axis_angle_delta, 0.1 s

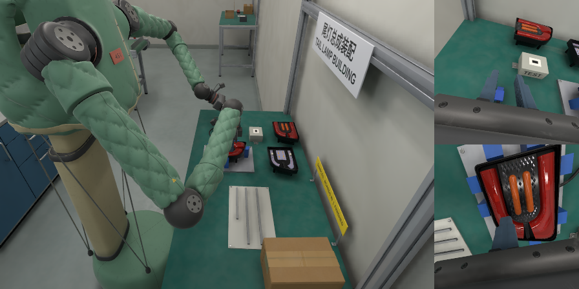R 561 51 890, 0 0 -100, 0 100 0, 0. L 575 380 915, 85 -1 -53, -1 -100 0, 30. Base. Camera 537 -925 1616, -3 81 -58, 100 4 0

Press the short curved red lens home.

right position: 0.0 0.0 -0.4
left position: 0.0 0.0 0.0
base: 0.0 0.0 0.0
